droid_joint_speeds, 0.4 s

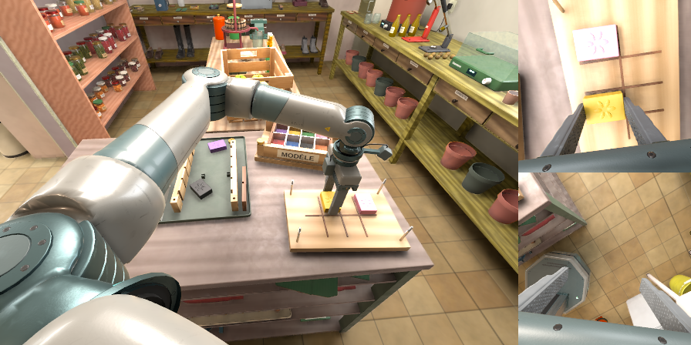R joints 100 73 -87 130 -80 98 -123, 432 -380 1031, 0 0 -100, 0 -100 0, 128. L joints 87 30 -95 103 -94 84 18, 588 109 887, 0 0 -100, -82 -57 0, 65. Torso joints 697. Base. Head 34 45. Camera 123 44 1425, 58 40 -71, 56 -83 0

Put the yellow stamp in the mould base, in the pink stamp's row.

[0.00, 0.00, 0.00, 0.00, 0.00, 0.00, 0.00, 0.00, -0.02, 0.00, -0.01, 0.00, -0.02, -0.01, 0.01, 0.37, 0.000, 0.000, 0.000, 0.000, 0.00, 0.00]
